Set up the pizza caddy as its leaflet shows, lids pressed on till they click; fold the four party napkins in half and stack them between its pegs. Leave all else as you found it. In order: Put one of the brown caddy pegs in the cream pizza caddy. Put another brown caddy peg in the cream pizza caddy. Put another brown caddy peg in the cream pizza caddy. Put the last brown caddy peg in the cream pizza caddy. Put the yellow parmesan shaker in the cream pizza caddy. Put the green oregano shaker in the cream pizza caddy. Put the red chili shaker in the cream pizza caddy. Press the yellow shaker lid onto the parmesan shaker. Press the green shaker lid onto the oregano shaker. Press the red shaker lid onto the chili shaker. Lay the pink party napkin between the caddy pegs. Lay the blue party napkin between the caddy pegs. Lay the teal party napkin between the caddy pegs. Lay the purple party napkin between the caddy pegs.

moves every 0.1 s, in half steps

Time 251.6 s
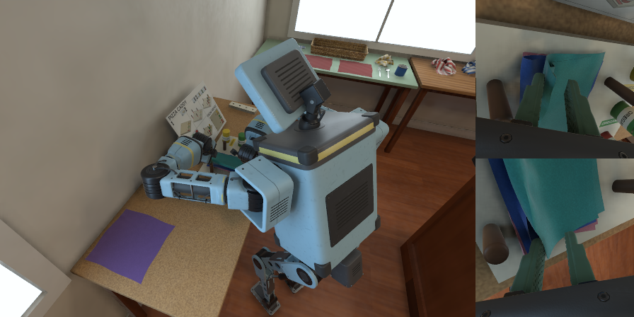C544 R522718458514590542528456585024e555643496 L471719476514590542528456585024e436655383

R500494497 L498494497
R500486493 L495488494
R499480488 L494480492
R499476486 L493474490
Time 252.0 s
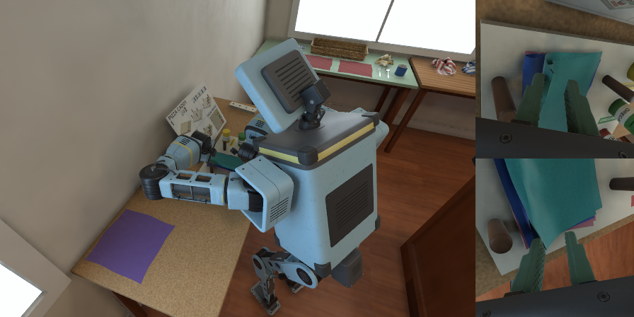C544 R522715456514590542528456585024e555641495 L470716475514589542528455585024e436653382

R500474487497500500500 L490472490498500501500
R502474489494500502500 L491474492494500502500
R502482499491500504500 L496482498488500504500
R499492506485500506500 L501490504485500506500
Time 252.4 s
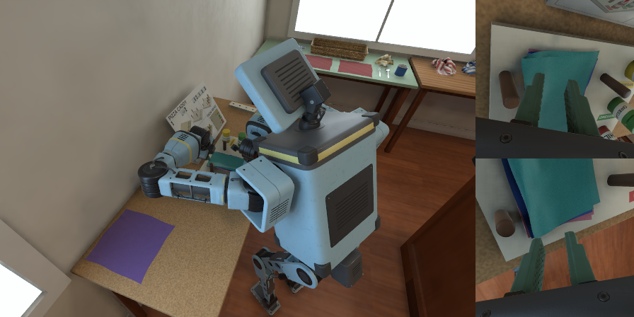C544 R522710455512592537529461587024e556639496 L469711474512592537529461587024e435650382

R500496510482500506500 L503494508482500506500
R500496510482500506500 L504494509482500506500
R500498510482500506500 L505496506482500506500
R499498508482500506500 L504494505482500506500
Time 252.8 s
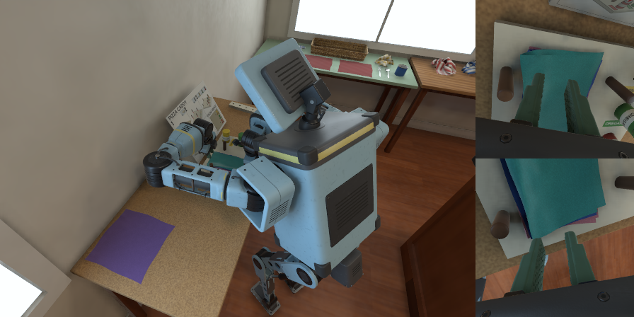C544 R522709457507597524530475592024e563640504 L470710475508597524531475592024e437648390

R500496510482500506500 L505494506482500506500
R500496510482500506500 L503494508482500506500
R500496510482500506500 L503494508483500507500
R500496510482500506500 L503494508483500507500
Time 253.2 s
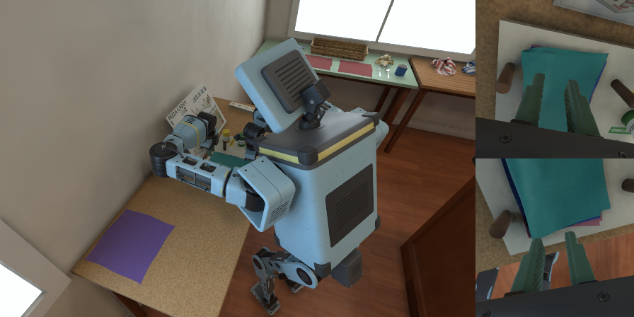C544 R522708460503599510531489594024e571642510 L471708477504599511532489594024e440645399

R500496507484500505500 L502496506485500506500
R499498506486500505500 L504496505486500505500
R499498506491500504500 L502496503490500503500
R498498504494500502500 L501496502494500502500
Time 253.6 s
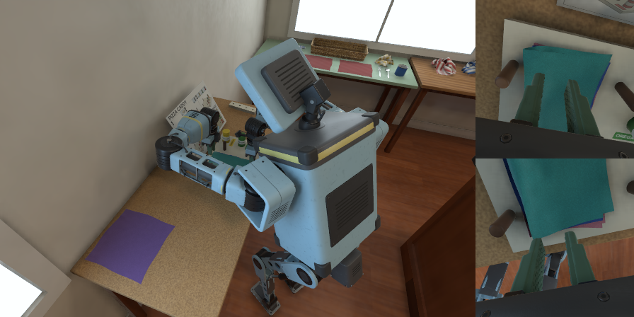C544 R522707461500600501531499595024e577645514 L471708478501600501532499595024e444643406

L500498500
R500500500 L500500500498500501500
hold
L501500502
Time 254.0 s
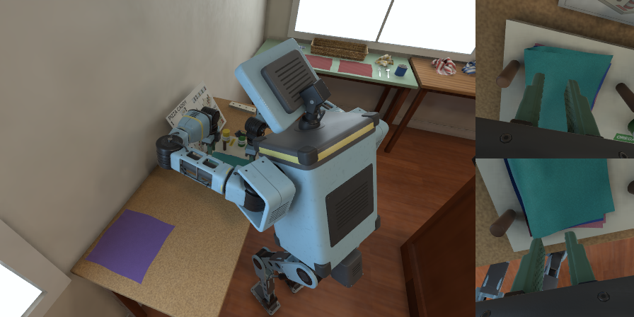C544 R522707461500600500531500595024e577645515 L471707478500600500532500595024e444643407

R501502502500500500497 L501500502500500500497
R501506504 L501506502e501494502
R502510506500500500494 L501512504500500500494
R503518510 L503520510
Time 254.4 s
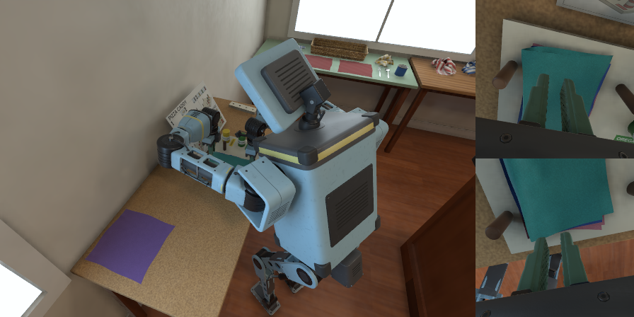C544 R522709462500600500531500595015e578646515 L471709479500600500532500595015e445643408

R505526514500500500494 L505530514500500500493
R506534518 L506538515
R504538519500500500492 L507540517500500500494
R506536518 L506538515
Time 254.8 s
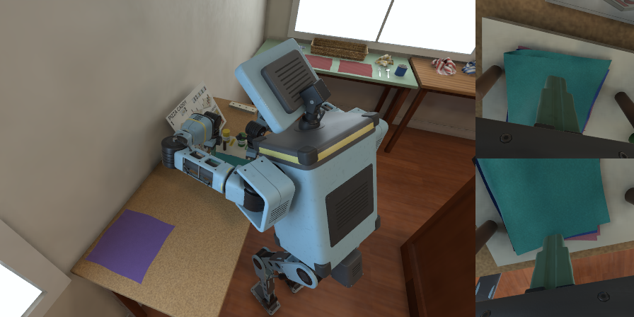C544 R523716465500600500531500595000e580650516 L473716482500600500532500595000e447647411

R505532516 L504534512
R502526509 L503528508
R501522502 L502522503
R500518500 L500518500
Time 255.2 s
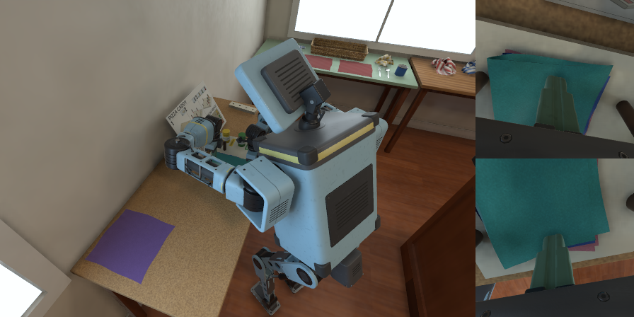C544 R524722468500600500531500595000e582653517 L473723484500600500532500595000e448651414

R500516500 L500516500
R500514500 L500514500
R500512500 L500512500
R500506500 L500508500
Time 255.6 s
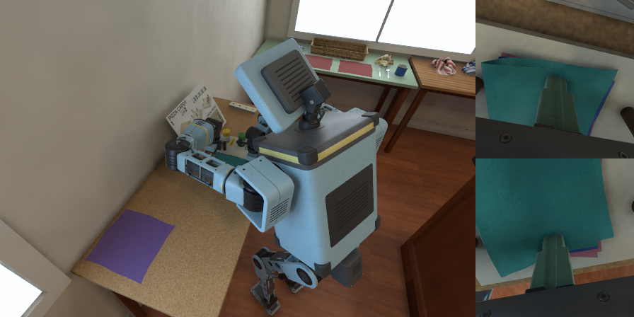C544 R524725468500600500531500595000e582655516 L473726484500600500532500595000e448653414

hold
hold
R501502502 L501502504
R501502504 L502502506
R502502506 L502502509
